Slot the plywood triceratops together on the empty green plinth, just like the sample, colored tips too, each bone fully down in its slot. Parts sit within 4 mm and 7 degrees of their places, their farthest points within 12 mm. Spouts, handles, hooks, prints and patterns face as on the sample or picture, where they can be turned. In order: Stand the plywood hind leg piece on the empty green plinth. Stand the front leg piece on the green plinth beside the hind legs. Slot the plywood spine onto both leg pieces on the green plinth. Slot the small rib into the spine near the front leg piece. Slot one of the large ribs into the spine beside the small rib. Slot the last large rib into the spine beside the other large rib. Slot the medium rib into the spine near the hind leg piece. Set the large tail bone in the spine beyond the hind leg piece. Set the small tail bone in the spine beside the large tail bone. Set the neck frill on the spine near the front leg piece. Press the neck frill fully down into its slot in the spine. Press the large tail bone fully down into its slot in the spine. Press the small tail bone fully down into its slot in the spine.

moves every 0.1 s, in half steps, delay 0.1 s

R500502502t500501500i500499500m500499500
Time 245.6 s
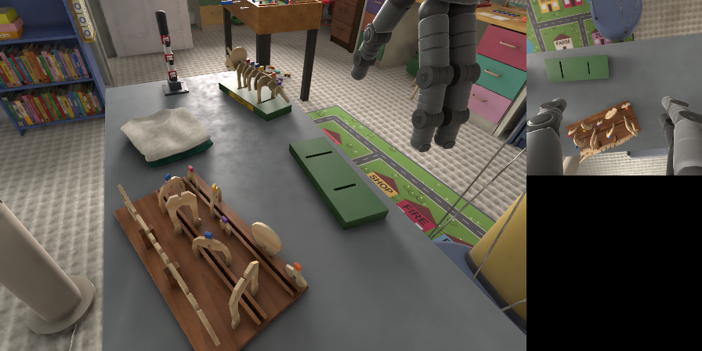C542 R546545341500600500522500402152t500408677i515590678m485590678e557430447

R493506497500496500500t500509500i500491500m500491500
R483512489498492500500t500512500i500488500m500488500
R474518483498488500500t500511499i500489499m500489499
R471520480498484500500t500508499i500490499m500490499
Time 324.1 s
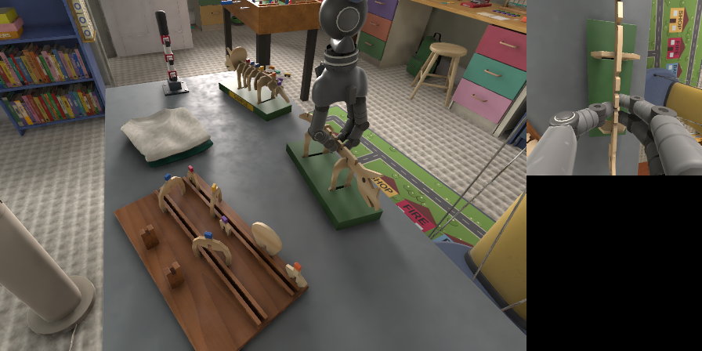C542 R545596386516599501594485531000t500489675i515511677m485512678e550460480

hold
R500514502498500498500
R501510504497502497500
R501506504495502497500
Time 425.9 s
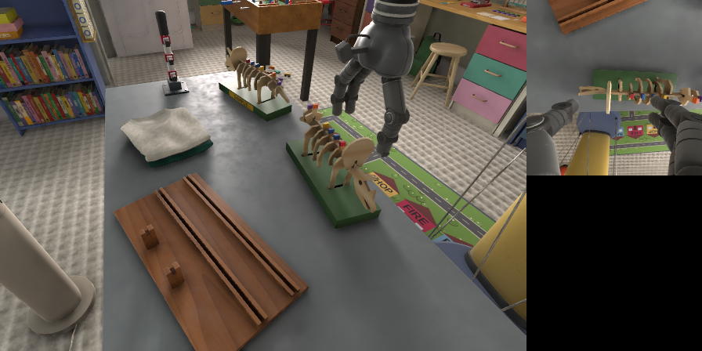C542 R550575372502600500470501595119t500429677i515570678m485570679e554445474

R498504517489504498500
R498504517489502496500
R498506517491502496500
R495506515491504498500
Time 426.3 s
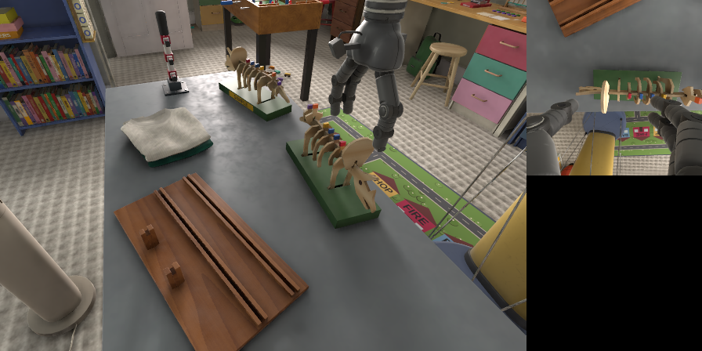C542 R550575376504600492472508596119t500429677i515570678m485570679e556448484

R497506515491504498500
R498504517491504496500
R498504517491502496500
R495506515489502498500
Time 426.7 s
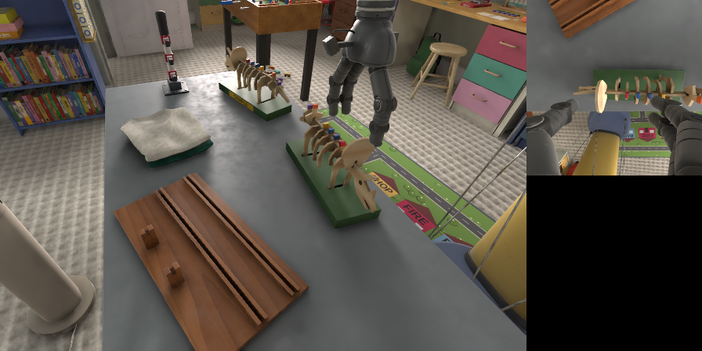C542 R549576379506599486475515596119t500429677i515570678m485570679e559452493

R497506515489504498500
R498506517491504498500
R498506517491504498500
R497506515491502496500
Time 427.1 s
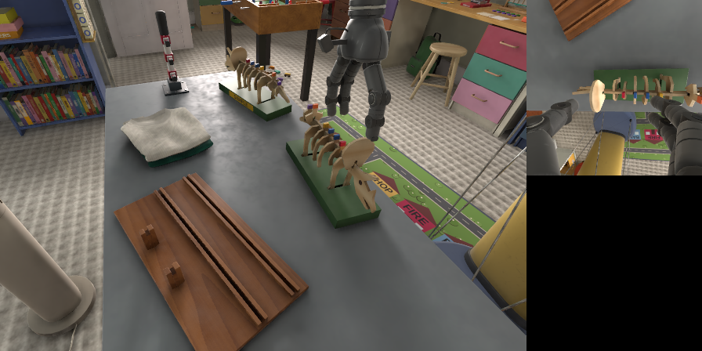C542 R549576382507598479478522595119t500429677i515570678m485570679e562456502

R497504515491502496500
R497504515491504498500
R497506515489504498500
R497506515489502498500
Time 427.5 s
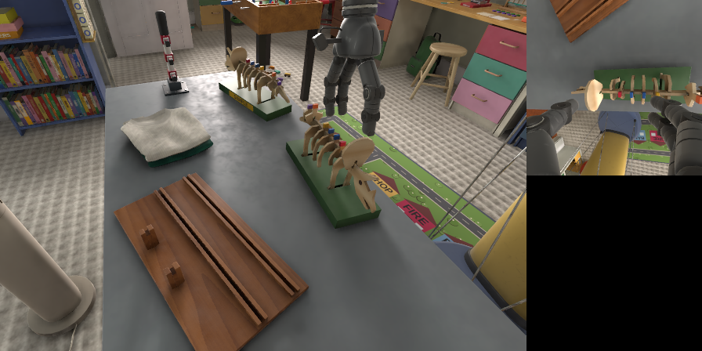C542 R548577384508596473480528594119t500429677i515570678m485570679e565461511

hold
hold
R500502498
hold
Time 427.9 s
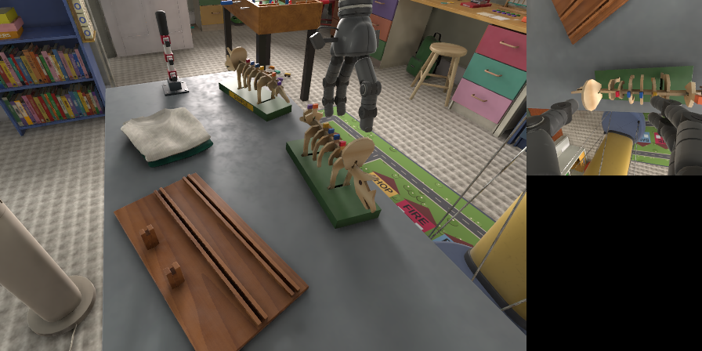C542 R548577386509595469481532593119t500429677i515570678m485570679e567463514

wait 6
R500502498
hold
hold
hold
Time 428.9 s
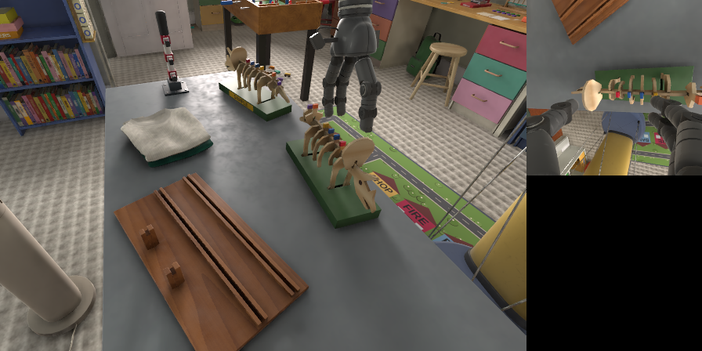C542 R548577386509595469481532593119t500429677i515570678m485570679e567462513

R500512500
R500522498498500498500e498508500
R498526498495498497500e499514506
R498522500493498497500e503516512
R500520500
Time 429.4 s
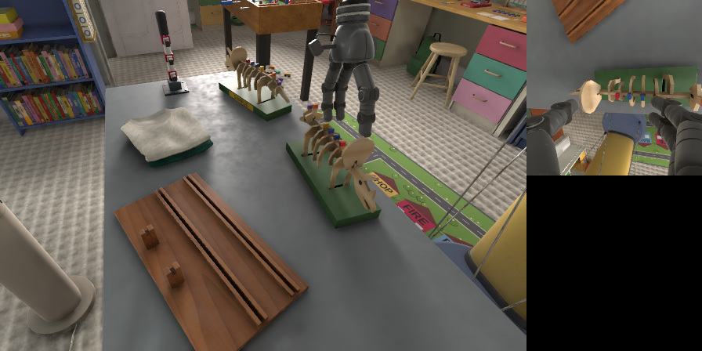C542 R548581385510594467481534592119t500429677i515570678m485570679e566465514

R503520497500502498500
R503524495504502499500
R503528495504500499500t500501500i500502500m500499499
R503530497503500497500
